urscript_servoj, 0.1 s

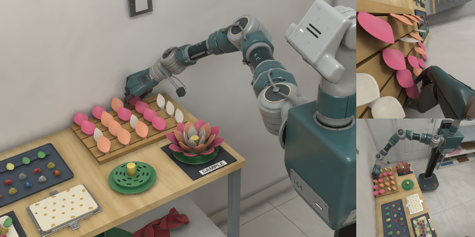R joints 71 111 -113 63 4 24 46, 216 -829 45, 11 -61 -79, 99 16 2, 26, tips 15 18 124, 15 75 125, 7 43 70, -10 40 63, -21 39 56. Torso joints 663. Base. Camera 659 681 1035, -30 -76 -57, -91 40 -5
servoj([1.2419, 1.9326, -1.9714, 1.0916, 0.0667, 0.4120, 0.8045])
rq_move(186)
set_thumb([0.015, 0.018, 0.124])
set_index([0.015, 0.075, 0.125])
set_middle([0.007, 0.043, 0.070])
set_ring([-0.010, 0.040, 0.063])
set_little([-0.021, 0.039, 0.056])
set_torso([0.663])
set_base([0.000, 0.000, 0.0000])

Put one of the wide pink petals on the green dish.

servoj([1.2366, 1.9485, -1.9546, 1.1170, 0.0590, 0.3899, 0.7950])
rq_move(225)
set_thumb([0.015, 0.025, 0.123])
set_index([0.015, 0.068, 0.124])
set_middle([0.007, 0.043, 0.068])
set_ring([-0.010, 0.040, 0.061])
set_little([-0.020, 0.040, 0.055])
set_base([0.000, 0.000, 0.0003])
